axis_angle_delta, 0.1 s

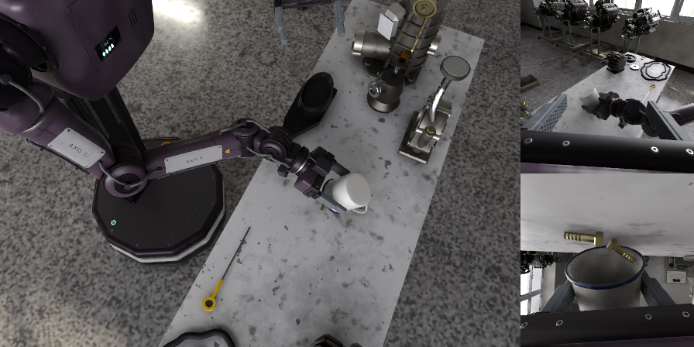R 662 30 853, 93 -3 -37, -2 99 -12, 80. L 461 210 1114, 54 -78 -33, -83 -56 -3, 110. Camera 641 -412 1747, -19 40 -90, 90 44 1

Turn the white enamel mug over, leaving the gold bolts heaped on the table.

right position: 0.0 -0.3 -0.1; rotation: 0.94 -0.01 -0.35 5.5; gripper: 6.0
left position: 0.0 0.0 0.0; rotation: 0.61 -0.79 0.04 0.1
